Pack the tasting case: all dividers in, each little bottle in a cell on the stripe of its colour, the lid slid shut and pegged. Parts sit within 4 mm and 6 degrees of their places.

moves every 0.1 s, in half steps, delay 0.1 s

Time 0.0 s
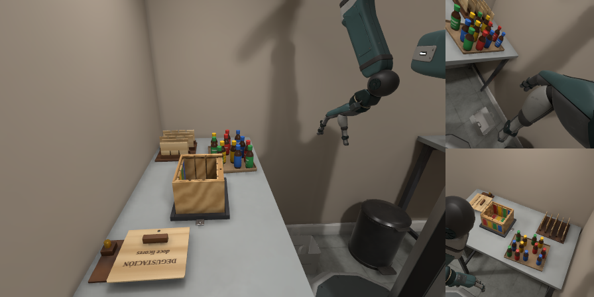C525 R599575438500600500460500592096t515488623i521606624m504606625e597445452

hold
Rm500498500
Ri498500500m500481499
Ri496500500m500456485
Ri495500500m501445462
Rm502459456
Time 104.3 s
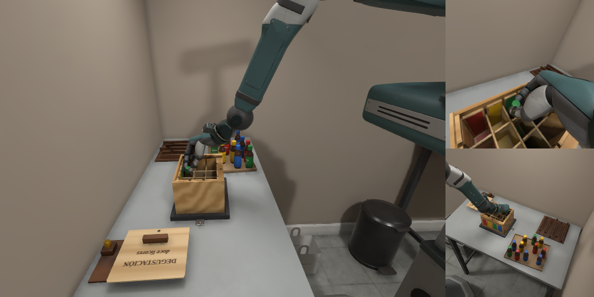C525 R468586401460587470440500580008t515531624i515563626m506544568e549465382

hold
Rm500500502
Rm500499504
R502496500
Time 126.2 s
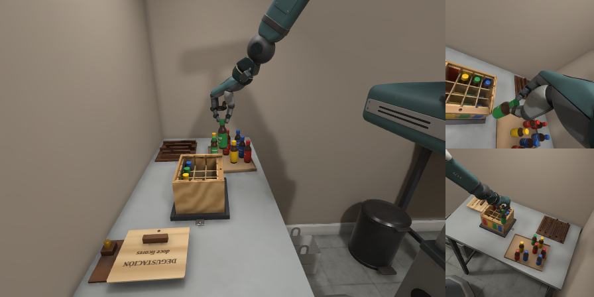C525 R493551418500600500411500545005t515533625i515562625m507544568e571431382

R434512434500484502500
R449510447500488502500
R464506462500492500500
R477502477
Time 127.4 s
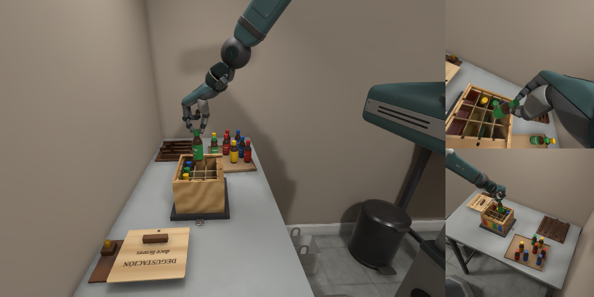C525 R476554401500600500405500532005t515533625i515562625m507544568e563437376

R500516500
R502532500
R502546500
R502552500
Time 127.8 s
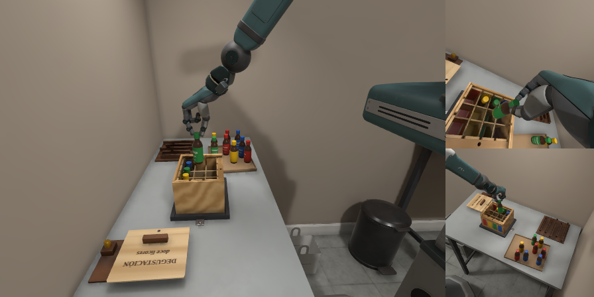C525 R476557401500600500405500532005t515533625i515562625m507544568e561439376

R500554500
R500552500
R500554502
R502556502
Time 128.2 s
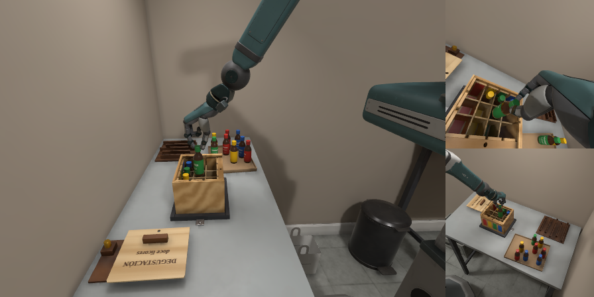C525 R476568401500600500405500532005t515533625i515562625m507544568e557446378

R502562500
R500562500
R502548500
R502530500500500500500t501504499i500497499
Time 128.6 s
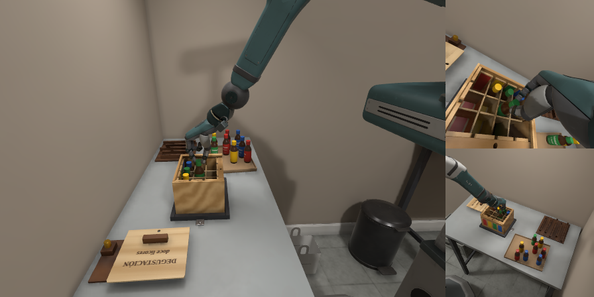C525 R476581401500600500405500532005t515533625i515562625m507544568e552456380

R502516500t500501500i500499500
R500508500t500499500i500501500
R500504500t500497500i500503500
Rt500496500i500503500
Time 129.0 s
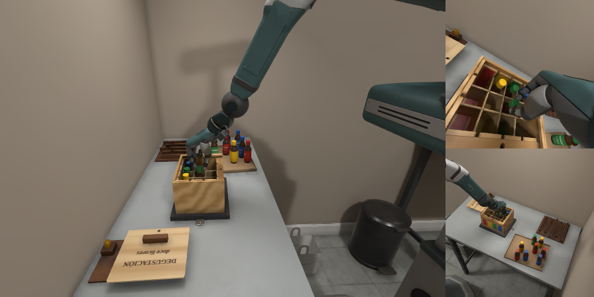C525 R477586401500600500405500532007t515532625i515563626m507544568e551459380

Rt500497500
Rt500497500i500501500m500500502
R500496500t500499500m500499503
R500474500m500499504
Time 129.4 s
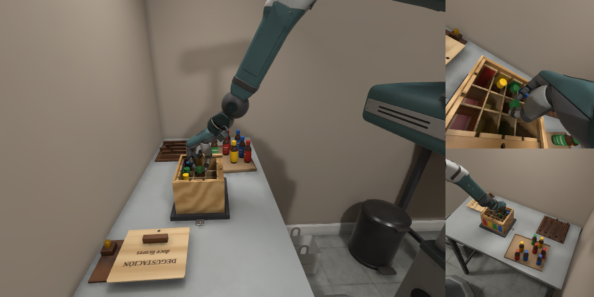C525 R477586401500600500405500532011t515529625i515566626m507544568e550459380

R504456504t500498500i500501500
R516458527500506500500m499500502
R533472556500512500500m499501502
R549478583500518500500
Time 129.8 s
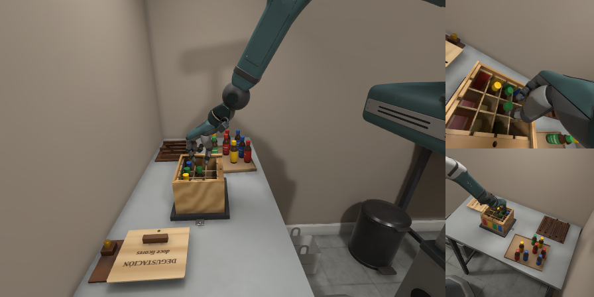C525 R477580402500600500405500533013t515527625i515567625m507543572e553454381

R558476602500522500500
R563480608500522498500
R563488610500524498500m500500501
R563500612500524500500
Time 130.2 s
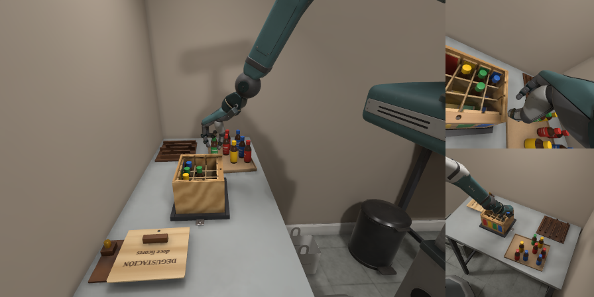C525 R489575423500600500412500547015t515526625i515568626m506543574e560449390

R565510612500524500500
R565520610500522500500
R562524604502520500500
R547520581502516500500
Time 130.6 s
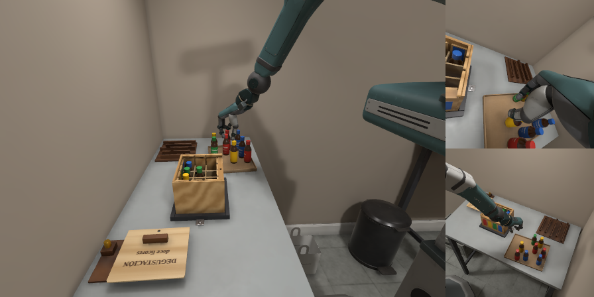C525 R502576445500600499421500562014t515526625i515568626m506543574e566451401

R533514556500512500500
R520506531
R511502515
hold
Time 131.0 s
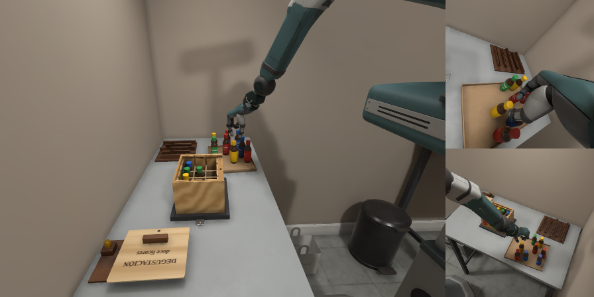C525 R509580458500600500427500569015t515526625i515568626m506543574e569454407

R502500502500500500500
hold
hold
hold
R490516499500498500500
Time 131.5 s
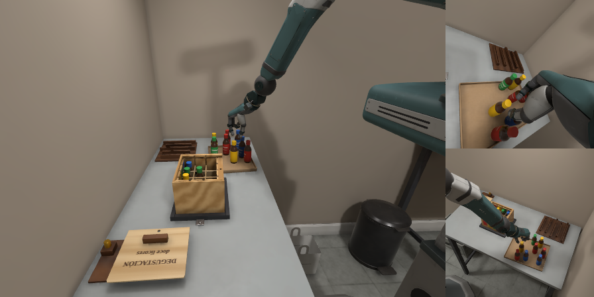C525 R510580459500600500427500569015t515526625i515568626m506543574e569454408

R482532499
R486534499500498500500
R494524500t500507500i500495500
R500514498
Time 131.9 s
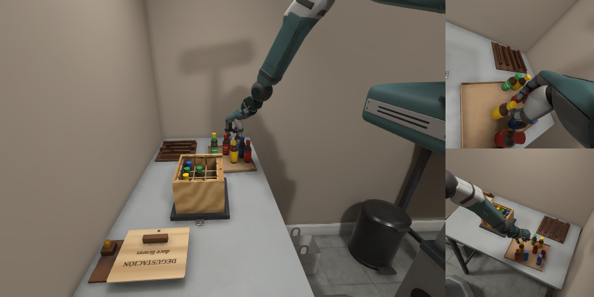C525 R507585459500600500426500568014t515526625i515567626m506543574e567459408

R502510498i500494500
R500506500t500506500i500494500
Rt500502499i500498499
Rt500505498i500496498m500500498
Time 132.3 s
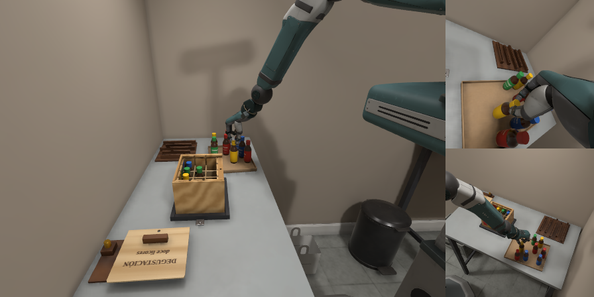C525 R507587458500600500426500568006t515532625i515562626m506543574e567461409

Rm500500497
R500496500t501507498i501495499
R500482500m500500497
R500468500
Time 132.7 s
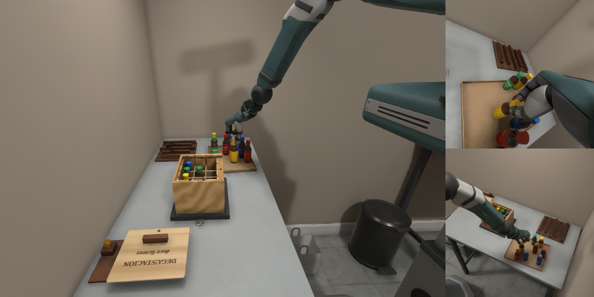C525 R507587458500600500426500568005t515533624i515562625m506543572e567461409

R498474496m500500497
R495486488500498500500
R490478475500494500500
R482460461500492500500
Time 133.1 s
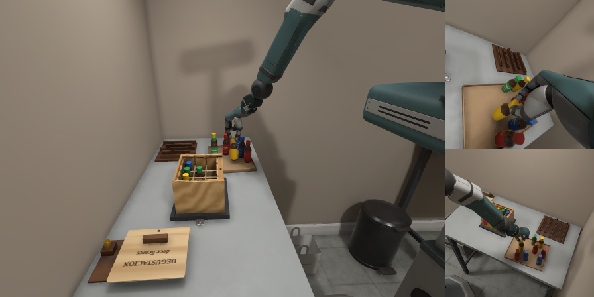C525 R506582457500600500426500567005t515533624i516562626m506544569e567457407

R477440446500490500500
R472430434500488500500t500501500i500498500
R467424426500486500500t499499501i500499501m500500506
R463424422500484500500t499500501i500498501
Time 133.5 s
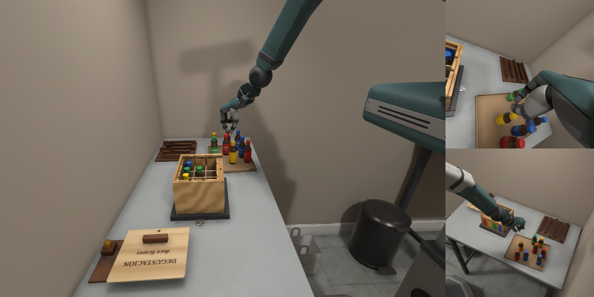C525 R501569445500600500421500561000t516538623i516557625m506543569e568448400

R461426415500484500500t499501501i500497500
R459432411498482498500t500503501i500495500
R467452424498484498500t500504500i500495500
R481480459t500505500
